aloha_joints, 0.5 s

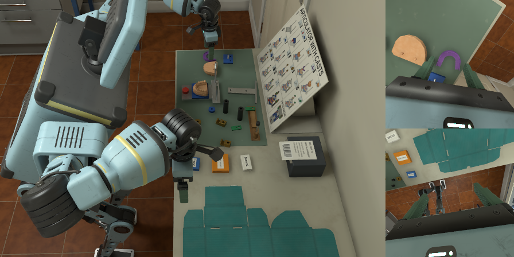R joints 26 127 29 119 132 -87 40, 375 -328 278, 0 0 -100, 0 -100 0, 110. L joints 140 73 -117 101 -87 80 36, 482 455 37, 0 0 -100, -17 99 0, 69. Torso joints 339. Base. Camera 397 -911 1206, 0 63 -78, 100 -2 -1
[2.451, 1.273, -2.041, 1.763, -1.511, 1.397, 0.630, 0.63, 0.449, 2.225, 0.499, 2.077, 2.302, -1.527, 0.694, 1.00, 0.339, 0.000, 0.000, 0.000]

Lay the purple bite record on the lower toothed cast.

[2.397, 1.265, -2.050, 1.751, -1.528, 1.337, 0.626, 0.51, 0.449, 2.225, 0.498, 2.077, 2.302, -1.527, 0.694, 1.00, 0.339, 0.000, 0.000, 0.000]
